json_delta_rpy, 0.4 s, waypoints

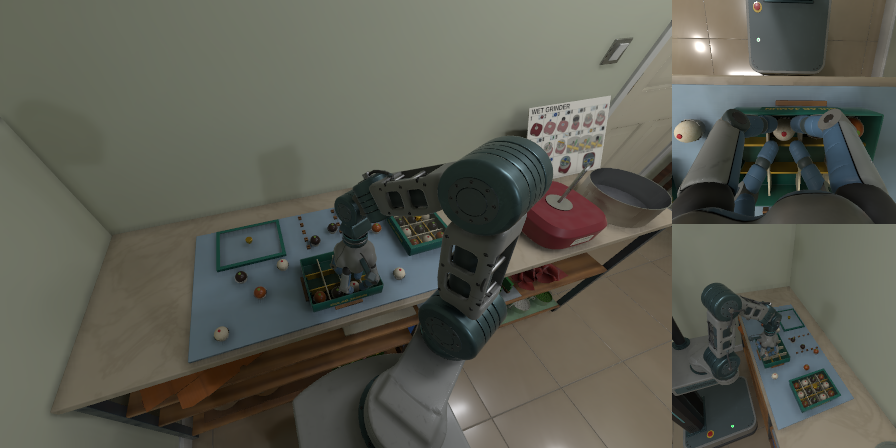R 378 -20 57, -11 0 -99, 69 72 -7, 30, tips 0 -25 157, 25 0 157, 0 24 157, -24 0 157. Base. Camera 16 140 705, 66 -20 -73, -29 -96 0

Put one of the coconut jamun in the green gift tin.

{"arm": {"position": {"x": -0.2, "y": -0.3, "z": 6.1}, "rotation": {"roll": 0.0, "pitch": 0.1, "yaw": 0.0}, "grip": 0.22, "thumb": {"thumb_x": 0.0, "thumb_y": -1.4, "thumb_z": -0.1}, "index": {"index_x": 0.6, "index_y": 0.0, "index_z": -0.1}, "middle": {"middle_x": 0.0, "middle_y": 4.3, "middle_z": 1.1}, "ring": {"ring_x": -4.4, "ring_y": 0.0, "ring_z": 1.1}}}
